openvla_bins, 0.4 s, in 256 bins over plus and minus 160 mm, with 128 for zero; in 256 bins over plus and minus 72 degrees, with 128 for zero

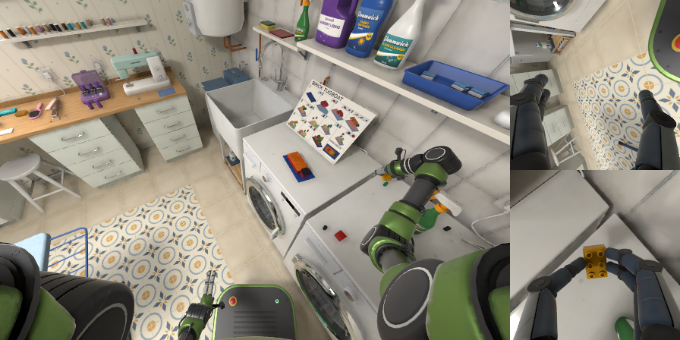R 601 18 806, 28 21 94, 96 -2 -29, 25, tips 0 -21 144, 12 22 146, -12 22 146. L -220 599 908, 0 -13 99, 0 99 13, 126, tips 0 75 145, 12 -74 147, -12 -74 147. Base. Head 0 52. Camera 1595, 0 -62 -78

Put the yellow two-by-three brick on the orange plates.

89 116 138 132 131 67 21 128 128 128 128 128 128 128 128 128 128 128 128 128 128 128 255 128 128 128 128 128 128 128 128 128 128 128 128 128 128
